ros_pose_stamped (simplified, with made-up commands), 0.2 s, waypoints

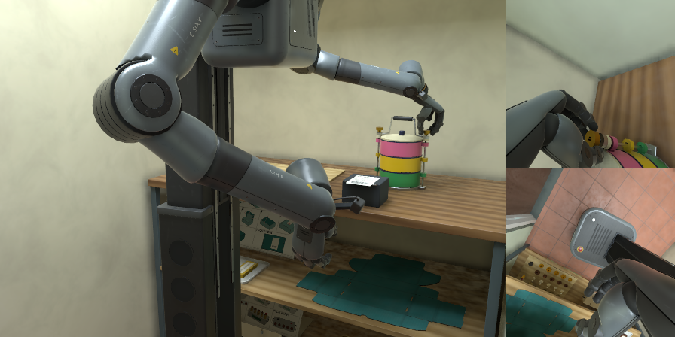R 190 -6 886, 14 92 -36, -29 -31 -91, 35, tips 17 21 124, 26 72 125, 6 73 124, -15 73 121. L 380 720 1048, -17 24 -96, -83 -56 0, 21, tips 17 -27 123, 25 -67 125, 6 -63 125, -13 -41 58. Base. Camera 356 -884 1244, -35 91 -21, 93 36 -1
right_pose: {position: {x: 0.1897, y: -0.0059, z: 0.8864}, orientation: {x: -0.808, y: 0.160, z: 0.025, w: 0.567}}
right_gripper: {position: 0.0348}
right_thumb: {thumb_x: 0.0171, thumb_y: 0.0213, thumb_z: 0.1236}
right_index: {index_x: 0.0258, index_y: 0.0723, index_z: 0.1246}
right_middle: {middle_x: 0.0056, middle_y: 0.0729, middle_z: 0.1244}
right_ring: {ring_x: -0.0149, ring_y: 0.0731, ring_z: 0.1212}
left_pose: {position: {x: 0.3799, y: 0.7197, z: 1.0476}, orientation: {x: -0.875, y: 0.462, z: 0.131, w: 0.067}}
left_gripper: {position: 0.0210}
left_thumb: {thumb_x: 0.0172, thumb_y: -0.0275, thumb_z: 0.1230}
left_index: {index_x: 0.0253, index_y: -0.0666, index_z: 0.1245}
left_middle: {middle_x: 0.0056, middle_y: -0.0634, middle_z: 0.1247}
left_ring: {ring_x: -0.0134, ring_y: -0.0412, ring_z: 0.0576}
base: {forward: 0.0000, left: 0.0000, turn_left: 0.000}

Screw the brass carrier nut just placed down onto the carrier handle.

right_pose: {position: {x: 0.1899, y: -0.0061, z: 0.8864}, orientation: {x: -0.808, y: 0.160, z: 0.025, w: 0.567}}
right_gripper: {position: 0.0346}
right_thumb: {thumb_x: 0.0171, thumb_y: 0.0210, thumb_z: 0.1236}
right_index: {index_x: 0.0258, index_y: 0.0725, index_z: 0.1246}
right_middle: {middle_x: 0.0056, middle_y: 0.0729, middle_z: 0.1243}
right_ring: {ring_x: -0.0153, ring_y: 0.0730, ring_z: 0.1212}
left_pose: {position: {x: 0.3798, y: 0.7195, z: 1.0472}, orientation: {x: -0.904, y: 0.401, z: 0.137, w: 0.058}}
left_gripper: {position: 0.0250}
left_thumb: {thumb_x: 0.0172, thumb_y: -0.0250, thumb_z: 0.1230}
left_index: {index_x: 0.0253, index_y: -0.0691, index_z: 0.1245}
left_middle: {middle_x: 0.0056, middle_y: -0.0658, middle_z: 0.1247}
left_ring: {ring_x: -0.0133, ring_y: -0.0415, ring_z: 0.0570}
